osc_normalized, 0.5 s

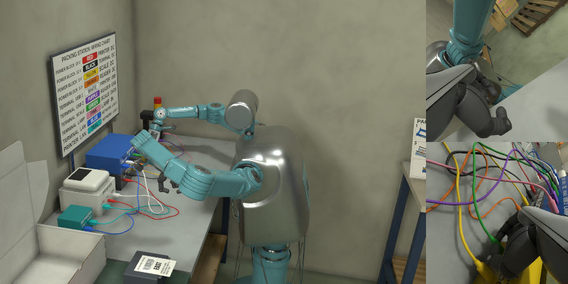R 664 -269 22, 27 -15 -95, -4 98 -17, 0, tips 19 36 106, 19 56 108, 6 45 63. L 374 319 178, 1 -6 -100, 99 17 0, 13, tips 18 -27 107, 18 -66 108, 6 -43 74. Base. Camera -3 1637 974, 16 -90 -40, -98 -20 4

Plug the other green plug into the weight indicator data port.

[0.052, -0.002, 0.001, 0.003, -0.037, 0.058, 1.00, 0.006, 0.005, -0.005, 0.000, 0.000, 0.000, 0.000, 0.000, 0.000, 0.000, 0.000, 0.000, 0.000, 0.000, 0.000, 0.72, 0.000, 0.000, 0.000, 0.000, 0.000, 0.000, 0.000, 0.000, 0.000, 0.000, 0.000, 0.000]
